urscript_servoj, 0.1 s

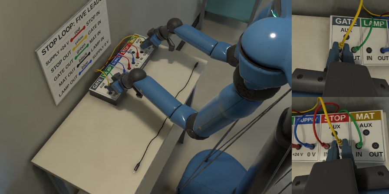R joints 9 10 88 14 -57 -21, 644 -259 98, 67 10 -73, 14 -99 0, 11. L joints -18 13 84 -9 -54 13, 645 59 98, 67 -9 -73, -13 -99 0, 11. Torso joints 795. Base. Camera 99 776 1156, 28 -55 -79, -89 -46 1
servoj([0.1586, 0.1693, 1.5307, 0.2480, -0.9868, -0.3631]) # right
rq_move(225) # right
servoj([-0.3189, 0.2203, 1.4640, -0.1568, -0.9507, 0.2256]) # left
rq_move(225) # left
set_torso([0.795])
set_base([0.000, 0.000, 0.0000])

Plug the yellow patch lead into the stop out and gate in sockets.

servoj([0.1587, 0.1684, 1.5230, 0.2499, -0.9781, -0.3677]) # right
rq_move(255) # right
servoj([-0.3200, 0.2221, 1.4526, -0.1583, -0.9426, 0.2285]) # left
rq_move(255) # left
set_base([0.000, 0.000, 0.0001])
